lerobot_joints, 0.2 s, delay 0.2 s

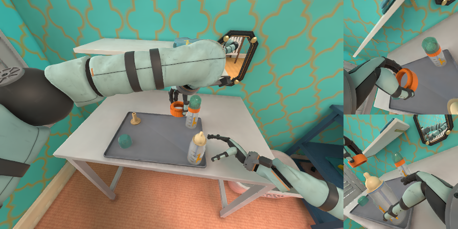R joints 9 76 -17 130 -165 7 -53, 464 -195 98, 18 95 -26, 98 -19 0, 81, tips 13 -10 103, 18 89 104, 3 90 105. L joints 119 23 -70 83 116 -133 149, 542 -70 237, 1 0 -100, -94 -35 -1, 54, tips 13 -5 104, 18 -72 105, 4 -71 105. Torso joints 151. Camera 218 -10 488, 75 -8 -66, -9 -100 2
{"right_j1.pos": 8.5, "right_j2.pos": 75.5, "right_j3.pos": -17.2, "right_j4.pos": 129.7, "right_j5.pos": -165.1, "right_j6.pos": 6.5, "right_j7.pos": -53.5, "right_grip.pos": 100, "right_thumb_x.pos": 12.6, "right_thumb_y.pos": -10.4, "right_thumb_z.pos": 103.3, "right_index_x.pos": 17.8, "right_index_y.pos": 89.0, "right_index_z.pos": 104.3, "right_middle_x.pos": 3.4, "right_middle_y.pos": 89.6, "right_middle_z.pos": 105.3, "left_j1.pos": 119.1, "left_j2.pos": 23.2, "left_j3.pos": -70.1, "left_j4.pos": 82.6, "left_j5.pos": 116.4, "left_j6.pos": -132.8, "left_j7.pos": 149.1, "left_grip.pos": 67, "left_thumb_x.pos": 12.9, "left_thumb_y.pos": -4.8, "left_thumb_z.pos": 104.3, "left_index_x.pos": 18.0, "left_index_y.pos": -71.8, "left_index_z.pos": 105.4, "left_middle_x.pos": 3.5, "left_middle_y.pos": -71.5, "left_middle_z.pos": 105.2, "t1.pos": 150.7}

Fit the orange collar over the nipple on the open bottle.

{"right_j1.pos": 8.8, "right_j2.pos": 75.4, "right_j3.pos": -17.5, "right_j4.pos": 129.5, "right_j5.pos": -165.1, "right_j6.pos": 6.6, "right_j7.pos": -53.7, "right_grip.pos": 100, "right_thumb_x.pos": 12.6, "right_thumb_y.pos": -10.3, "right_thumb_z.pos": 103.3, "right_index_x.pos": 17.8, "right_index_y.pos": 89.0, "right_index_z.pos": 104.3, "right_middle_x.pos": 3.4, "right_middle_y.pos": 89.6, "right_middle_z.pos": 105.3, "left_j1.pos": 129.2, "left_j2.pos": 12.9, "left_j3.pos": -79.0, "left_j4.pos": 77.8, "left_j5.pos": 128.1, "left_j6.pos": -131.5, "left_j7.pos": 164.7, "left_grip.pos": 47, "left_thumb_x.pos": 15.0, "left_thumb_y.pos": -37.6, "left_thumb_z.pos": 98.5, "left_index_x.pos": 16.8, "left_index_y.pos": -52.5, "left_index_z.pos": 103.3, "left_middle_x.pos": 4.1, "left_middle_y.pos": -58.5, "left_middle_z.pos": 103.5, "t1.pos": 151.5}
